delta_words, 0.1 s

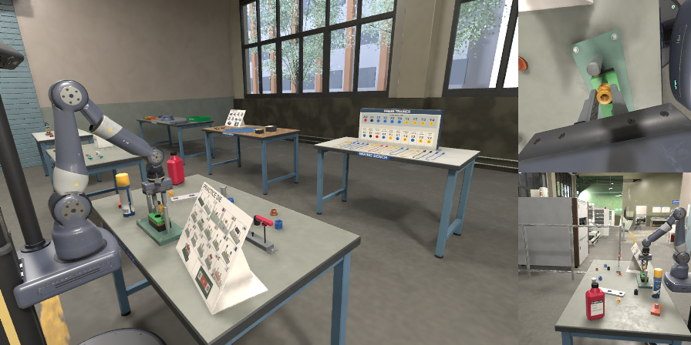R -433 459 1076, 0 100 0, -74 0 -67, 24. Base. Camera 580, -1 29 96, 100 4 0

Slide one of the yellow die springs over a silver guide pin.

R down 12 away 1 close 8 B500500500
